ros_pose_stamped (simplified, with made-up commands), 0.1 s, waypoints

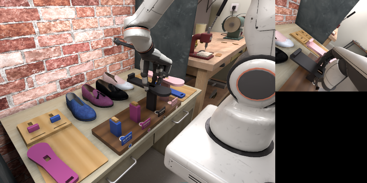R 446 -93 160, 1 -1 -100, 6 -100 1, 50, tips 21 30 177, 34 100 178, 9 102 178, -15 61 79, -31 60 72. Base. Camera 28 453 495, 60 -64 -48, -73 -68 0
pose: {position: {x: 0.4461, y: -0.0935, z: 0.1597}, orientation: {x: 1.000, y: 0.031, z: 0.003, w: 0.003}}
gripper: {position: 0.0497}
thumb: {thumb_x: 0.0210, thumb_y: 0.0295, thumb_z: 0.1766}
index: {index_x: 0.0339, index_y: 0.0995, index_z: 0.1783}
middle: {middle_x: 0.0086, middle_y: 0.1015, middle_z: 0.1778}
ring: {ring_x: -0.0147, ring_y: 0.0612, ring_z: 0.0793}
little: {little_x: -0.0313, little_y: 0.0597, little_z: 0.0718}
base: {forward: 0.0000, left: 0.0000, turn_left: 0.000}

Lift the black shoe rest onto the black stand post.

pose: {position: {x: 0.4453, y: -0.0942, z: 0.1516}, orientation: {x: 1.000, y: 0.028, z: 0.009, w: 0.002}}
gripper: {position: 0.0351}
thumb: {thumb_x: 0.0233, thumb_y: 0.0579, thumb_z: 0.1699}
index: {index_x: 0.0316, index_y: 0.0840, index_z: 0.1745}
middle: {middle_x: 0.0080, middle_y: 0.0872, middle_z: 0.1737}
ring: {ring_x: -0.0151, ring_y: 0.0617, ring_z: 0.0790}
little: {little_x: -0.0307, little_y: 0.0596, little_z: 0.0717}
base: {forward: -0.0002, left: -0.0004, turn_left: 0.000}
